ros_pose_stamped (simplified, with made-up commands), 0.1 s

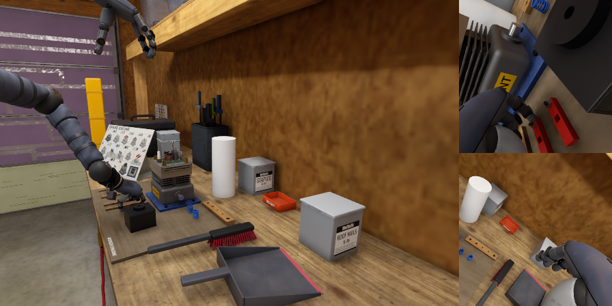R 435 73 573, 0 0 -100, 100 0 0, 96, tips 15 -12 123, 21 106 124, 4 106 125, -13 107 122, -28 104 102. L 480 397 27, 0 42 -91, -100 1 0, 38, tips 15 -10 124, 15 -82 126, 7 -45 62, -10 -43 56, -22 -42 51. Base. Camera 290 -642 482, 52 82 -23, 85 -53 1
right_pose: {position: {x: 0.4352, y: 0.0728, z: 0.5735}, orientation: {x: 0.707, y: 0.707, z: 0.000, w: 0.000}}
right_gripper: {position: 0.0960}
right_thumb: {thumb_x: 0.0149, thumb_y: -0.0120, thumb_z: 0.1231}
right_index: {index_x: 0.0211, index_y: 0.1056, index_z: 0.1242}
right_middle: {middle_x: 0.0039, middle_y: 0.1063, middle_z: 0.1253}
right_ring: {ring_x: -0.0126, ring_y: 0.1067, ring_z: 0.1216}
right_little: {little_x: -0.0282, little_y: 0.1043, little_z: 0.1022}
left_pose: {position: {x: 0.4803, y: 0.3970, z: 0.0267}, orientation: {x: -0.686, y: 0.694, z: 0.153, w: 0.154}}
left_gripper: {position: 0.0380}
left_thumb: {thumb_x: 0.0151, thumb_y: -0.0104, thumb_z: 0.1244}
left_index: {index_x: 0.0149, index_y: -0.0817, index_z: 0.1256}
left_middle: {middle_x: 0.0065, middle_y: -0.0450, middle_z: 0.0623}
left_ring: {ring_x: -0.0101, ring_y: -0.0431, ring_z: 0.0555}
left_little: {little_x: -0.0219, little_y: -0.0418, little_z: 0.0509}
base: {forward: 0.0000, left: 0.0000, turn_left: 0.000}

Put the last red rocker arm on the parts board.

right_pose: {position: {x: 0.4353, y: 0.0728, z: 0.5734}, orientation: {x: 0.707, y: 0.707, z: 0.000, w: 0.000}}
left_pose: {position: {x: 0.4804, y: 0.3971, z: 0.0291}, orientation: {x: -0.686, y: 0.694, z: 0.153, w: 0.153}}
left_gripper: {position: 0.0410}
left_thumb: {thumb_x: 0.0152, thumb_y: -0.0079, thumb_z: 0.1244}
left_index: {index_x: 0.0150, index_y: -0.0844, index_z: 0.1256}
left_middle: {middle_x: 0.0066, middle_y: -0.0450, middle_z: 0.0622}
left_ring: {ring_x: -0.0103, ring_y: -0.0434, ring_z: 0.0553}
left_little: {little_x: -0.0212, little_y: -0.0410, little_z: 0.0512}
